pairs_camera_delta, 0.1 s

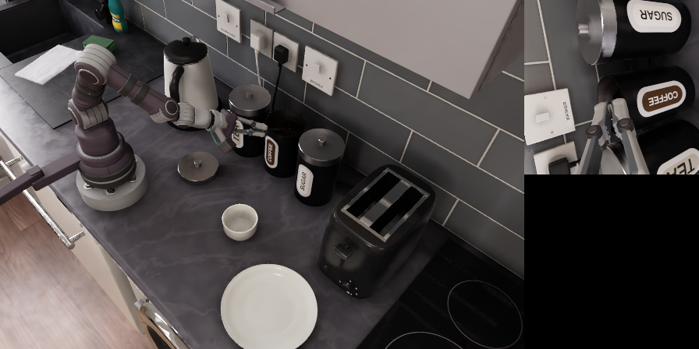R -8 -103 989, 80 9 60, -35 88 33, 3. Camera 1780, 2 -66 -75

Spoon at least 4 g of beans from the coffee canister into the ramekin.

position x=-10 y=+16 z=-1 rotation rx=+9.2 ry=+5.4 rz=-4.5 grip=-3
